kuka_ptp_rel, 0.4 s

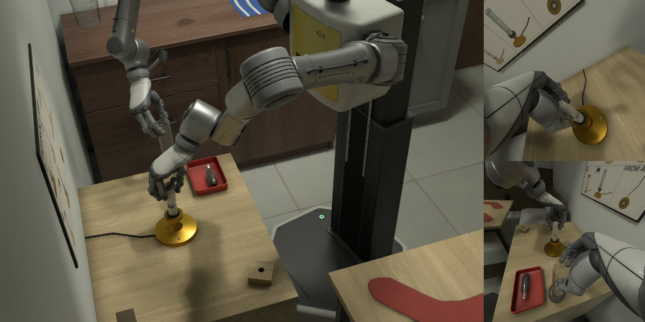R joints 118 58 -146 107 -148 -25 -78, 522 -189 188, -32 34 -88, 73 68 0, 34, tips 14 25 134, 26 75 135, 7 75 135, -11 46 61. L joints 107 37 -126 120 40 -54 128, 610 36 153, -1 1 -100, -100 3 1, 24, tips 15 -30 133, 25 -70 135, 6 -69 135, -11 -44 71. Torso joints 733. Base. Camera 985 1162 1228, -36 -68 -64, -86 50 -5

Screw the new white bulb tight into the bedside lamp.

R: PTP_REL {A1 -0.14, A2 0.06, A3 0.01, A4 -0.13, A5 -0.06, A6 -0.14, A7 -0.04}
R: GRIP(19.7)
L: PTP_REL {A1 -2.60, A2 6.98, A3 -3.20, A4 -9.26, A5 -15.34, A6 38.90, A7 -34.78}
L: GRIP(5.0)
L: SET_thumb({thumb_x 1.6, thumb_y -15.1, thumb_z -5.5})
L: SET_index({index_x -0.7, index_y 8.0, index_z -2.7})
L: SET_middle({middle_x 0.2, middle_y 8.9, middle_z -3.3})
L: SET_ring({ring_x 0.0, ring_y 0.0, ring_z -3.7})
SET_base({forward 0.0, left -0.1, turn_left -0.04})
